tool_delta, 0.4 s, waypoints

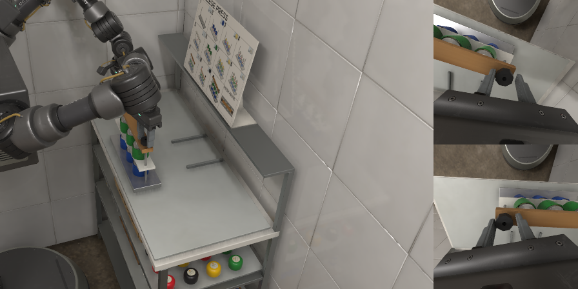R -138 1008 1327, 0 100 0, -64 0 77, 43. L -247 1009 1574, 0 100 0, -52 0 86, 43. Base. Camera 1219, 6 60 80, 100 -9 0

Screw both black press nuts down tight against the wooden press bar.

R500499500500500422500 L500499500500500421500 B500500500
